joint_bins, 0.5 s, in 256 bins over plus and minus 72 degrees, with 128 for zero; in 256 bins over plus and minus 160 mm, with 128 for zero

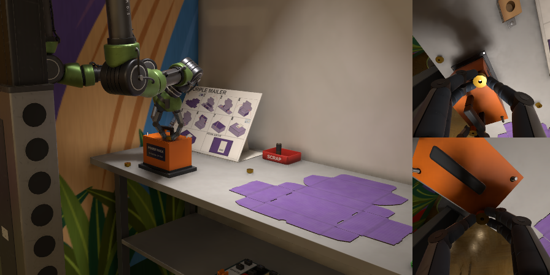R joints -17 -3 98 38 -110 73, 381 -63 949, 0 0 -100, 68 -73 0, 14, tips 0 -16 144, 12 14 146, -12 16 147. L joints -21 -6 101 8 -56 168, 465 63 947, -1 0 -100, 86 -51 0, 13, tips 0 16 144, 12 -14 146, -12 -15 146. Torso joints 813. Base. Camera -584 -1236 1285, 68 70 -22, 72 -70 1

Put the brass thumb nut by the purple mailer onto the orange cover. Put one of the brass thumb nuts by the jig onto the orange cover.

129 115 140 129 172 180 0 128 124 130 128 132 130 128 131 129 140 138 118 178 88 28 2 128 137 132 128 120 131 128 120 131 128 128 128 128
